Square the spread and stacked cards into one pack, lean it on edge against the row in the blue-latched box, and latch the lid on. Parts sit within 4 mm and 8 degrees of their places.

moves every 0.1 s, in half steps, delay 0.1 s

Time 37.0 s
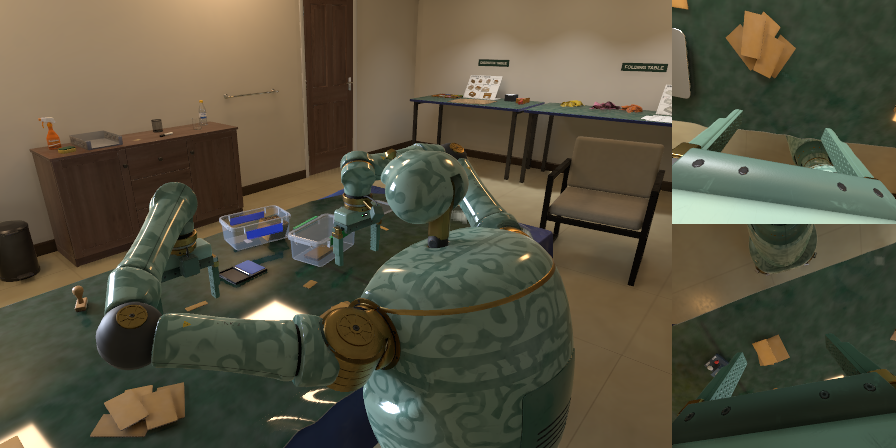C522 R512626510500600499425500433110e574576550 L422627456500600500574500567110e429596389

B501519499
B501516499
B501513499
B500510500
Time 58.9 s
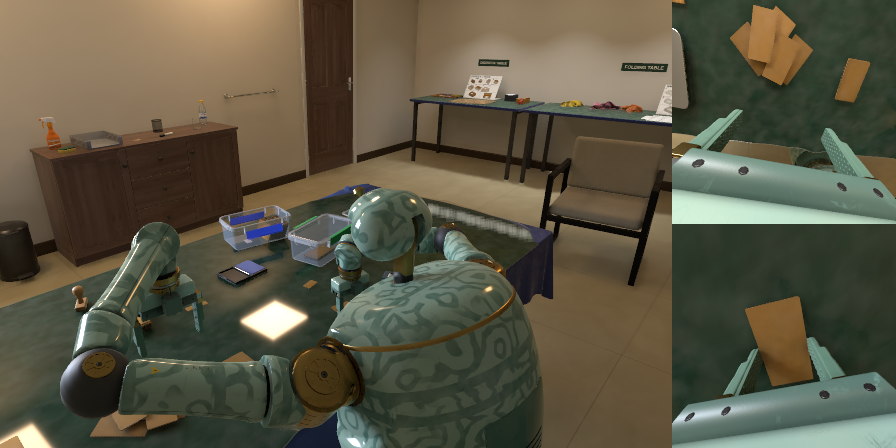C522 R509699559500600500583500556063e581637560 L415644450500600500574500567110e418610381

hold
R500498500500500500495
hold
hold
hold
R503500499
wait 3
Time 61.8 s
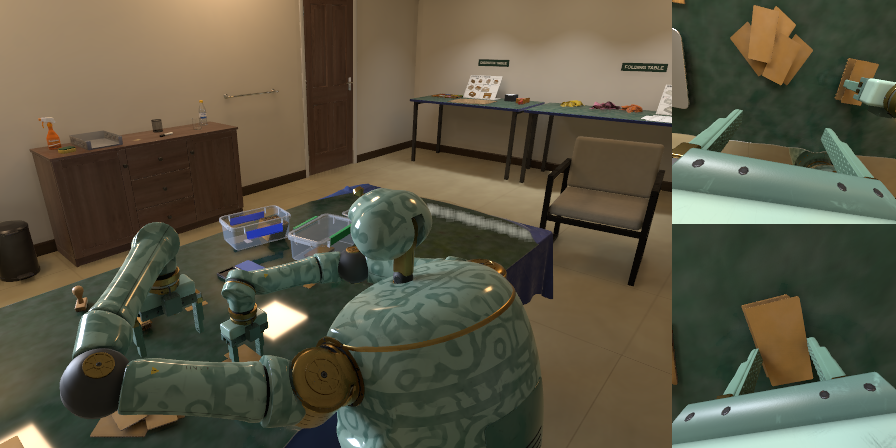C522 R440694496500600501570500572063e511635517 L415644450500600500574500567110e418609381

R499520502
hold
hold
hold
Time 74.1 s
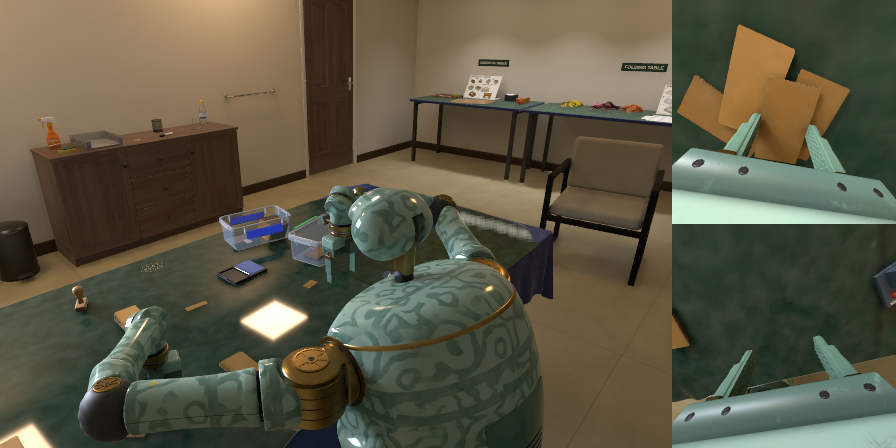C522 R503656542500600500570500572080e573614558 L395698461495600497589505545063e413632392

L501496498
L500484500
L507470504
L537474527500492500500
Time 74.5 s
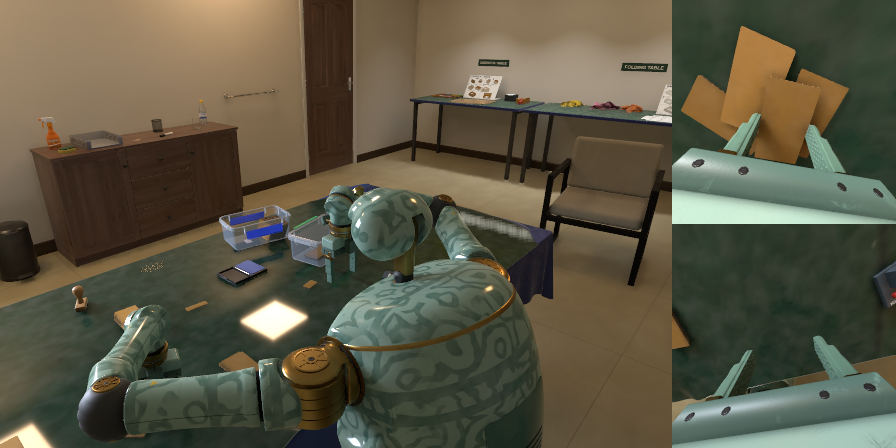C522 R503656542500600500570500572080e573614558 L395696460495600497589506545063e413632392

L569486553503484499500
L583494566503482499500
L587492567503482497500
L588492566501482496500
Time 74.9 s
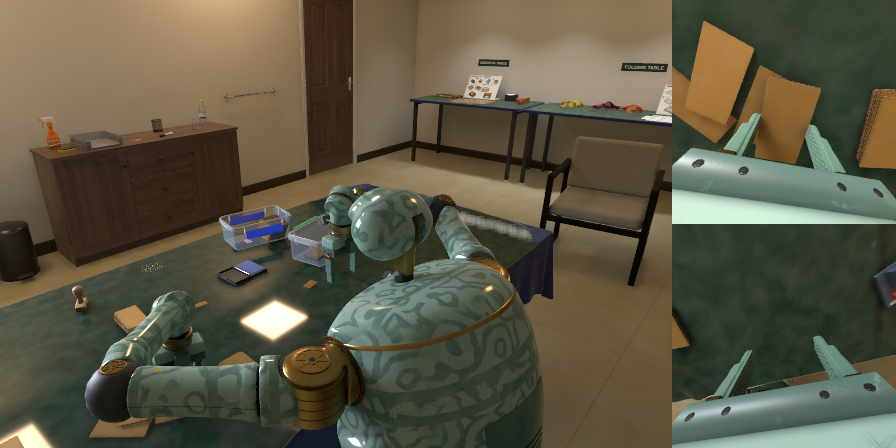C522 R503656542500600500570500572080e573614558 L409693472496600498584505554063e412630399

L588494566501482496500
L585494567503482497500
L585494567503482497500
L579500560503484497500
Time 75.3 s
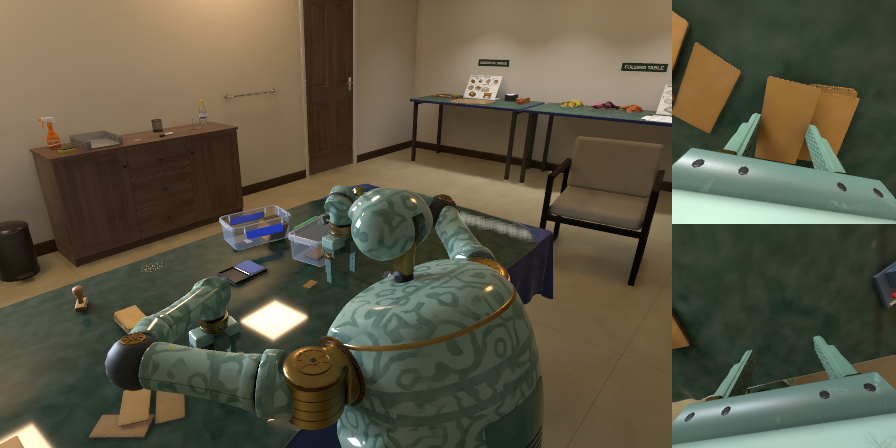C522 R503656542500600500570500572080e573614558 L427692486498600499576502565063e413628415

L567508552503486497500
L540518531
L516524510
L503516499
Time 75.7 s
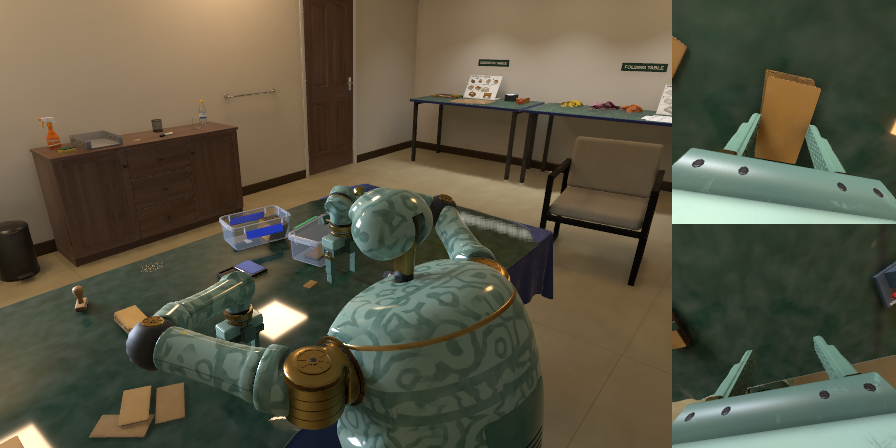C522 R503656542500600500570500572080e573614558 L438695495499600500570501571063e417628427

hold
hold
L500500500500500500512
hold
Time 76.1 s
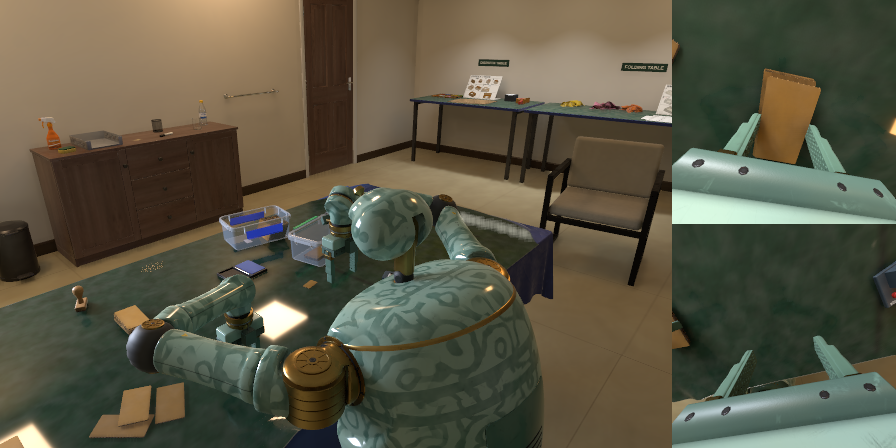C522 R503656542500600500570500572080e573614558 L438696495500600500570500571075e417629427

hold
hold
L501494498
L501482498
L493472496
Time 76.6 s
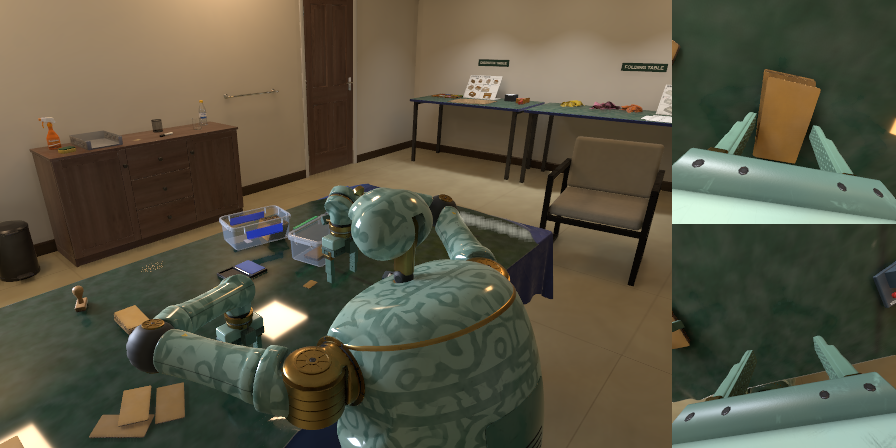C522 R503656542500600500570500572080e573614558 L438696495500600500570500571075e417629427

L463476477500508500500
L431486455500518500500
L412494441500522500500
L410496440500522500500
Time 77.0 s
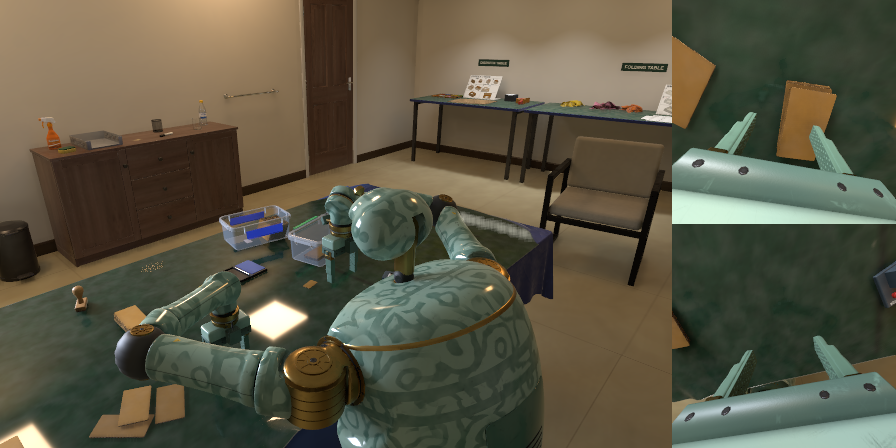C522 R503656542500600500570500572080e573614558 L428692489500600501576500565075e415627421

L412494443500522500500
L412494443499522502500
L412496443499522502500
L410496442497522501500
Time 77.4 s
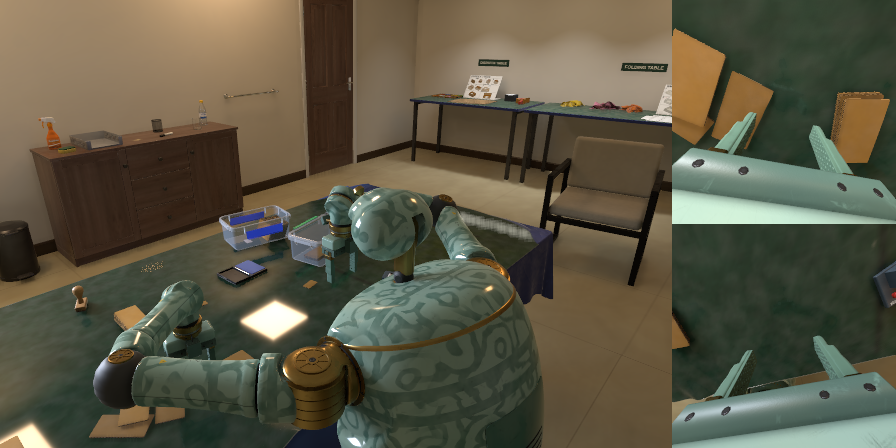C522 R503656542500600500570500572080e573614558 L410691477500600501586500552075e412629406

L412494443500522500500
L412494443500522500500
L412494443499520502500
L417494446499520502500
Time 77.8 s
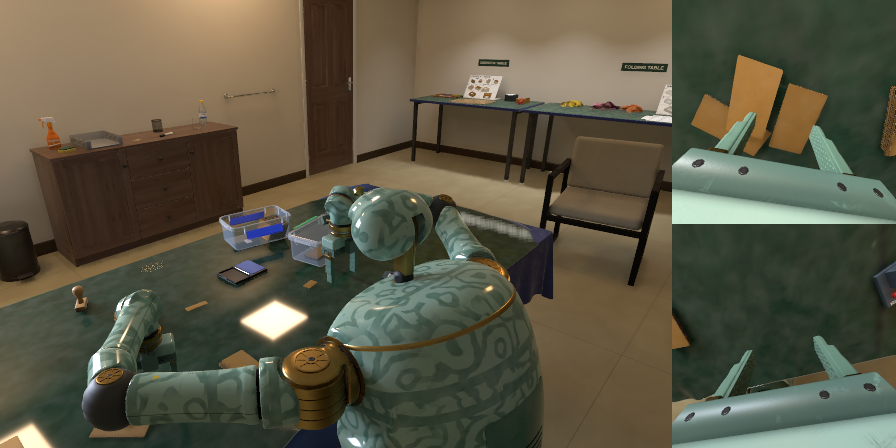C522 R503656541500600500570500572080e573614558 L391690464501600500593499537075e412631396

L448496466
L481498487499504502500
hold
L502498501
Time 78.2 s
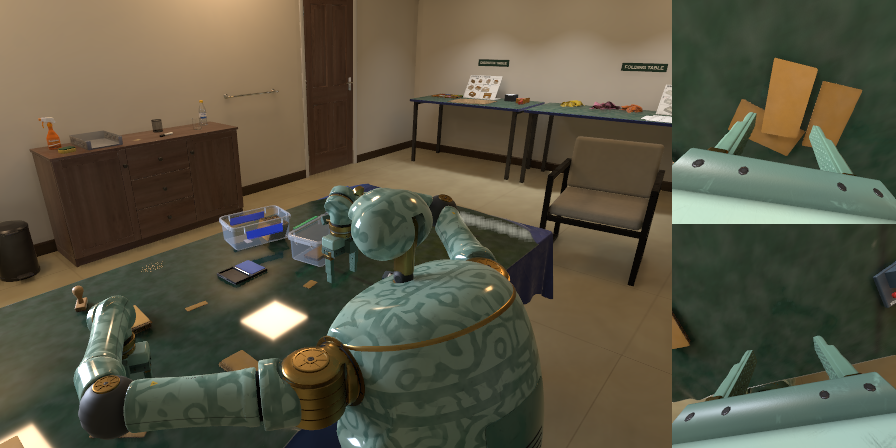C522 R503656542500600500570500572080e573614558 L382689458501600500595500530075e413632393

hold
hold
hold
L506522487
L508546475499500502500
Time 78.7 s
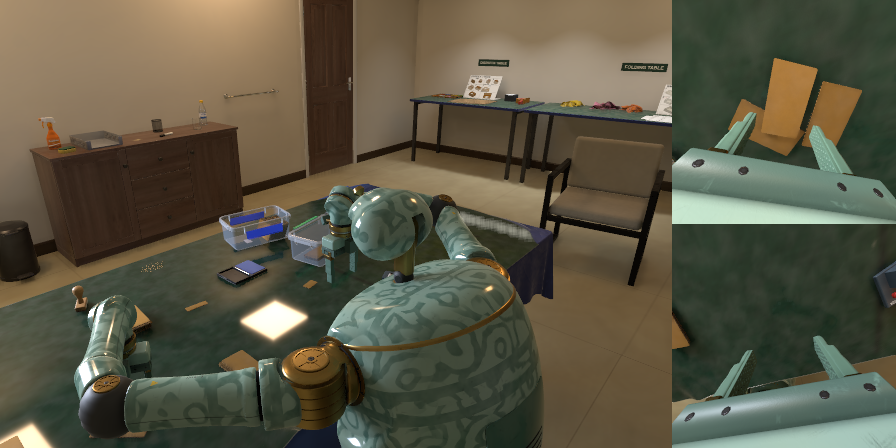C522 R503656542500600500570500572080e573614558 L382690458500600500595500530075e413632393

L508546475e503510478
L504530487
L504514495
hold
